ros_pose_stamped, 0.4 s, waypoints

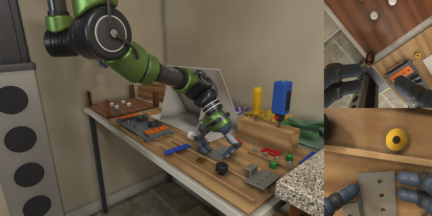R 385 -258 16, 0 -1 -100, -25 97 -1, 47, tips 0 -32 130, 12 32 131, -12 32 131. L 327 422 264, 0 0 -100, 75 -66 0, 40, tips 0 29 129, 12 -28 131, -12 -28 131. Base. Camera -106 -692 366, 53 80 -28, 82 -57 -5
right_pose: {position: {x: 0.3853, y: -0.2580, z: 0.0156}, orientation: {x: -0.124, y: 0.992, z: -0.007, w: 0.001}}
right_gripper: {position: 0.0468}
right_thumb: {thumb_x: 0.0000, thumb_y: -0.0323, thumb_z: 0.1298}
right_index: {index_x: 0.0115, index_y: 0.0316, index_z: 0.1309}
right_middle: {middle_x: -0.0115, middle_y: 0.0317, middle_z: 0.1307}
left_pose: {position: {x: 0.3270, y: 0.4225, z: 0.2640}, orientation: {x: -0.911, y: -0.413, z: 0.002, w: 0.000}}
left_gripper: {position: 0.0399}
left_thumb: {thumb_x: 0.0000, thumb_y: 0.0291, thumb_z: 0.1291}
left_index: {index_x: 0.0115, index_y: -0.0280, index_z: 0.1308}
left_middle: {middle_x: -0.0115, middle_y: -0.0277, middle_z: 0.1308}
base: {forward: 0.0000, left: 0.0000, turn_left: 0.000}

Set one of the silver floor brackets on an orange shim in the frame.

right_pose: {position: {x: 0.3849, y: -0.2585, z: 0.0113}, orientation: {x: -0.124, y: 0.992, z: -0.007, w: 0.001}}
right_gripper: {position: 0.0465}
right_thumb: {thumb_x: 0.0000, thumb_y: -0.0323, thumb_z: 0.1297}
right_index: {index_x: 0.0115, index_y: 0.0316, index_z: 0.1310}
right_middle: {middle_x: -0.0115, middle_y: 0.0315, middle_z: 0.1311}
left_pose: {position: {x: 0.3272, y: 0.4231, z: 0.2637}, orientation: {x: -0.911, y: -0.413, z: 0.002, w: 0.000}}
left_gripper: {position: 0.0395}
left_thumb: {thumb_x: 0.0000, thumb_y: 0.0292, thumb_z: 0.1290}
left_index: {index_x: 0.0115, index_y: -0.0276, index_z: 0.1307}
left_middle: {middle_x: -0.0115, middle_y: -0.0273, middle_z: 0.1308}
base: {forward: -0.0007, left: -0.0004, turn_left: 0.000}
